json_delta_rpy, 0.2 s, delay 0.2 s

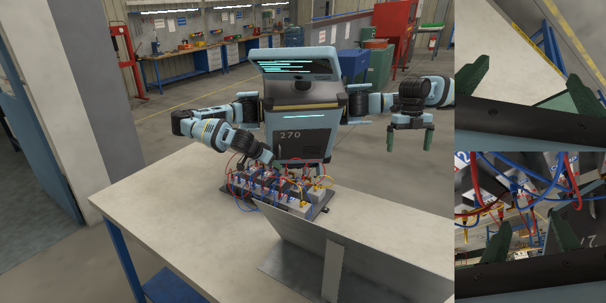R 343 -139 138, -44 53 -72, -76 -65 -1, 55. L 372 336 208, 19 0 -98, 0 100 0, 110. Base. Camera 1287 -168 686, -88 -14 -45, -11 99 -10

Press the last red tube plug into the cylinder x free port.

{"right": {"position": {"x": 15.3, "y": -17.8, "z": 32.7}, "grip": 0.55}}
